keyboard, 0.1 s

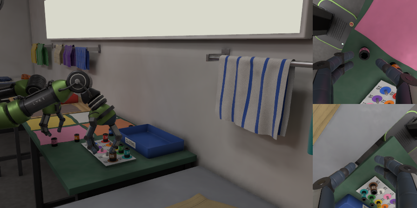R -175 354 920, 0 100 0, -99 0 13, 38, tips 0 -28 145, 12 27 146, -12 27 146. L -478 413 1301, 0 100 1, 54 0 84, 44, tips 0 31 145, 12 -30 147, -12 -30 147. Base. Camera 487, 0 21 98, 100 0 0

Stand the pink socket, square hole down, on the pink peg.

L> f1 x8 thumb 0 -2 -1 index 0 0 -1 middle 0 0 -1
